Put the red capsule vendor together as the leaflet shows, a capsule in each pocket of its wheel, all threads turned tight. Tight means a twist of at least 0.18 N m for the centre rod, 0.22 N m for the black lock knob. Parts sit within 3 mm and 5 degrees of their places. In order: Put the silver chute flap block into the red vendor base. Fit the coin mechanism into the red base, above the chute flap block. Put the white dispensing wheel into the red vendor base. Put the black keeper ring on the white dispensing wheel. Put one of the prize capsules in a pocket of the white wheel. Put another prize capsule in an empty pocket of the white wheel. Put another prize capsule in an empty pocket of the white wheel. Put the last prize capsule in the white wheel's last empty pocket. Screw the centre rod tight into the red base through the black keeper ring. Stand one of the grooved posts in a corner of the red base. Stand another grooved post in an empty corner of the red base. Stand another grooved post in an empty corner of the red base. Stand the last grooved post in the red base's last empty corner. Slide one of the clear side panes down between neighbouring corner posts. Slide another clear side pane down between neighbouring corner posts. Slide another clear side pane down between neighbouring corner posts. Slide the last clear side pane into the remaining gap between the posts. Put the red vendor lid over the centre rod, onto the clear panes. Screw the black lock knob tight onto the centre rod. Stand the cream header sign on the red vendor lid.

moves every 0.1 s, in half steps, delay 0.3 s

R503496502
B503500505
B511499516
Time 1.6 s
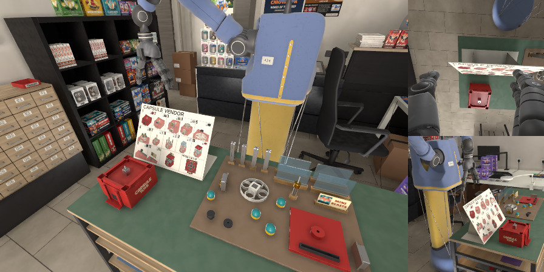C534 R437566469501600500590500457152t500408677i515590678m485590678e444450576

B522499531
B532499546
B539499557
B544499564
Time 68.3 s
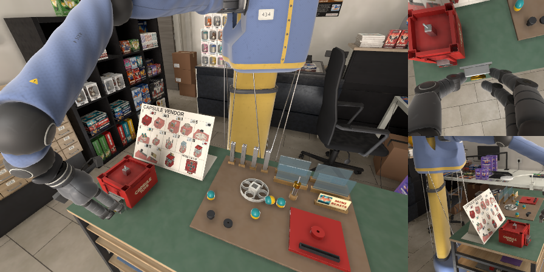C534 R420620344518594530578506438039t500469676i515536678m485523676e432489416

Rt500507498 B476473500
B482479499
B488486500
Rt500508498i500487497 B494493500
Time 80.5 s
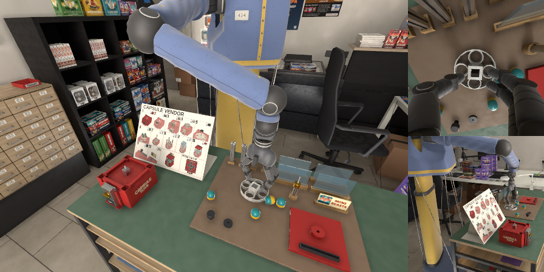C534 R550644387501600501576500435048t500464676i515534678m485534678e456509413

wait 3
R501514506497498501500
R500532507e506516502
R501534506
R503524502
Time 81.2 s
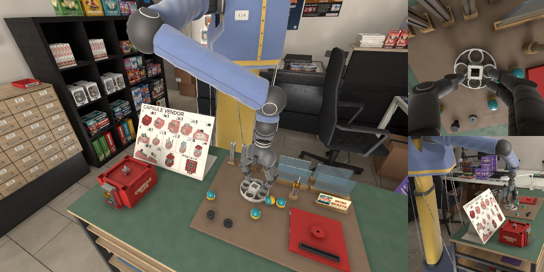C534 R549644387501600501576500435048t500464676i515534678m485534678e456509413

R502514501
R502506501t500504500i500496500m500496500
Rt500510500i500495500m500490500
Rt500506500m500495500
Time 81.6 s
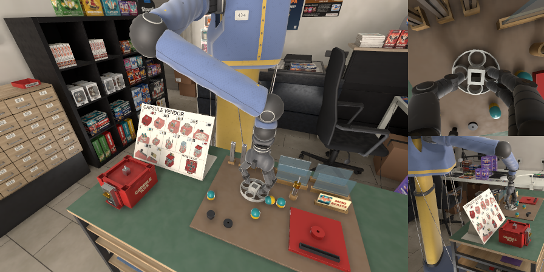C534 R549651388501600500576499435048t500464676i515534678m485534678e457512414

R501498503t500505500i500495500m500496500
Rt500499500i500495500m500501500
Rt500501500i500499500
Rt500511497i500493498m500492498
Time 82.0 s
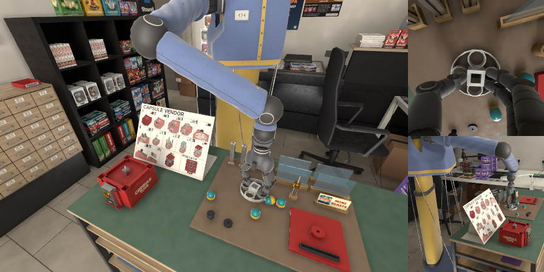C534 R549652388501600500576499435037t500470677i515530678m485528678e457513414

Rt500522492i500485495m500483495
R501496503t500528489i500480493m500479493
R493480503t500525490i500481494m500481494
R484462502t500523491
R464450503t500522491i500482494
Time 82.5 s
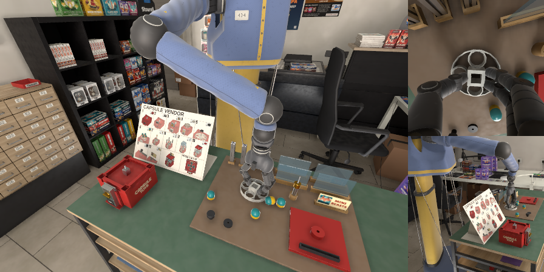C534 R549652388501600500576499435032t500473676i515528678m485528678e457513414

R445446504500498500500t500521492m500482495e443460513
R422448505i500483495e429456520
R403450505500496500500t500520493m500483495e415458530
R390456506502494501500e407462538
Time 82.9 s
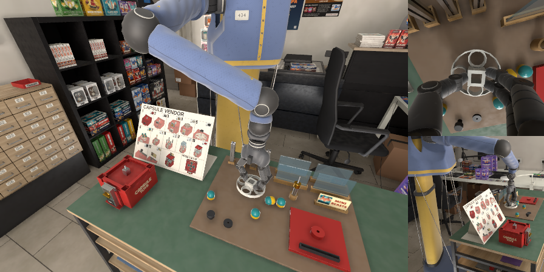C534 R543644388501600499576499435032t500473676i515528678m485528678e452509415

R383458506502494501500i500484495e404464546
R382464507502494501500e405466552
R382466507502494501500e406468557
R380468506502494501500e411470561
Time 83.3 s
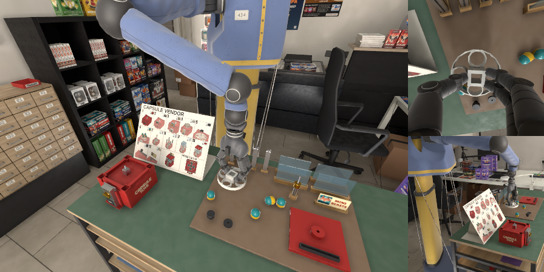C534 R521634389501600499579499438032t500473676i515528678m485527678e433498421

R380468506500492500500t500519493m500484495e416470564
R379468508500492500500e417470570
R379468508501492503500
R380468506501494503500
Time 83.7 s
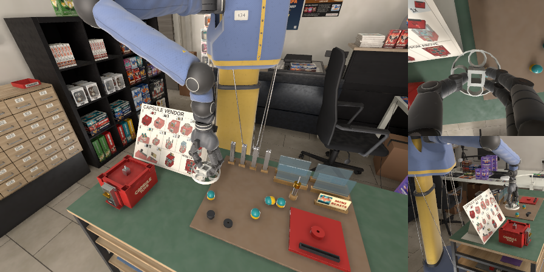C534 R494627390501600500582499442032t500473676i515528678m485528678e411491435

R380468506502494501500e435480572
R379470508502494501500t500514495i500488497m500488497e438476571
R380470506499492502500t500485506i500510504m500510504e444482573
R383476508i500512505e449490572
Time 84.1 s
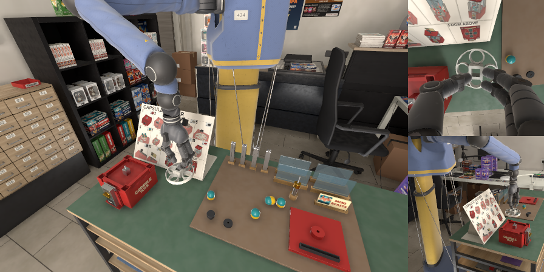C534 R467620392501600500585499447009t500486672i515517675m485517675e394484451

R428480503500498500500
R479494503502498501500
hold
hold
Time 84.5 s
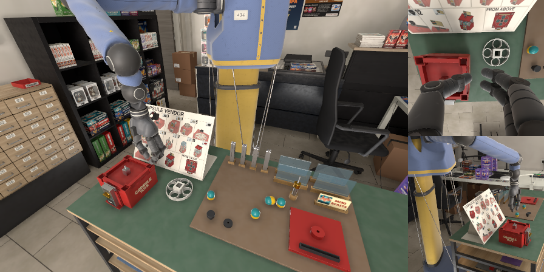C534 R441615393502600500587498451022t500477676i515522677m485522677e381480468

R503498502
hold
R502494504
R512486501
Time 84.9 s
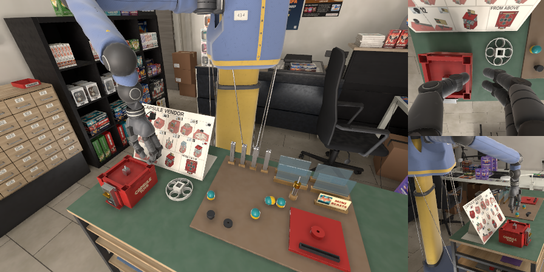C534 R440615393501600500588499452028t500474676i515524678m485524678e380479469

R524486500t500494500i500507500m500506500
R540504501500498500500t500490500i500510500m500510500
R553526500i500509500
R564548497500498500500
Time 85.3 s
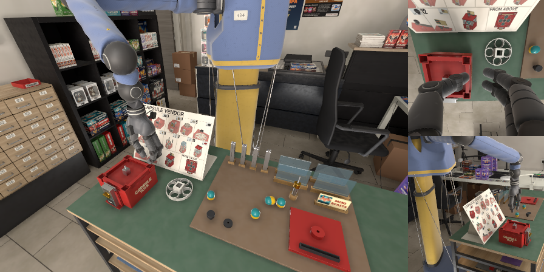C534 R441614393501600500587499452028t500474676i515524678m485524678e380479469

R570566499500498500500e541534446
R570574499500496500500e543538447
R564576497e540546455
R549572502e537548462
